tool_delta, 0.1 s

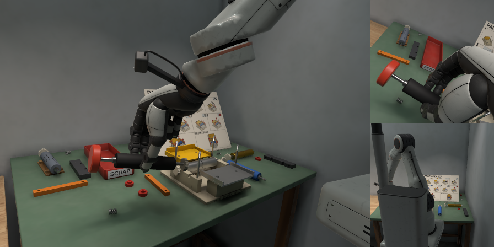R -77 186 484, -21 98 3, -44 -12 89, 25, tips 22 45 176, 33 92 178, 8 92 177, -15 61 80, -31 60 72. Base. Camera 335, 2 20 98, 100 -8 0

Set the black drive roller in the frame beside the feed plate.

R505522464492505516485t504535486i498482494m499481492r500500500l501500500 B500500500
